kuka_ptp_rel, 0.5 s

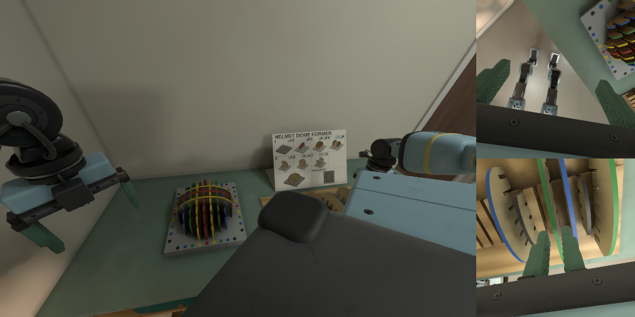R joints 88 129 -102 90 102 -66 -4, 38 -741 143, -1 0 -100, -62 -78 0, 16. L joints 115 6 -78 86 -81 104 -98, 431 -31 358, 0 0 -100, 0 -100 0, 110. Torso joints 483. Base. Head -49 34. Camera 116 -66 624, 54 -62 -56, -75 -66 0

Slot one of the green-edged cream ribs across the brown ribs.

R: PTP_REL {A1 0.67, A2 -0.88, A3 -2.35, A4 -0.59, A5 -0.20, A6 1.83, A7 0.48}
